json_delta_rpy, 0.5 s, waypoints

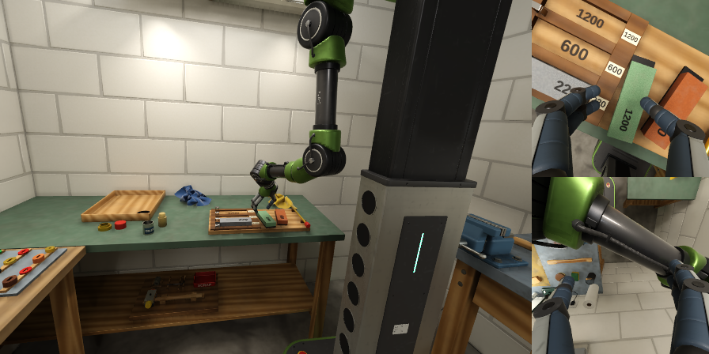R 218 -339 1589, 8 -6 -100, 99 13 7, 126, tips 0 -75 146, 12 74 147, -12 74 147. L 430 314 858, 35 15 -93, 40 -91 0, 55, tips 0 37 145, 12 -36 147, -12 -36 147. Base. Camera -662 494 1282, 96 -17 -23, -16 -99 6

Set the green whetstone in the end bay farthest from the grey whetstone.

{"right": {"position": {"x": 0.1, "y": 0.2, "z": 0.0}, "rotation": {"roll": -0.1, "pitch": 0.0, "yaw": 0.0}}, "left": {"position": {"x": 5.0, "y": -23.4, "z": -12.5}, "rotation": {"roll": 0.7, "pitch": -0.9, "yaw": -13.7}, "thumb": {"thumb_x": 0.0, "thumb_y": 0.3, "thumb_z": 0.0}, "index": {"index_x": 0.0, "index_y": -0.3, "index_z": 0.0}, "middle": {"middle_x": 0.0, "middle_y": -0.4, "middle_z": 0.0}}, "base": {"forward": 0.0, "left": -0.1, "turn_left": 0.0}}
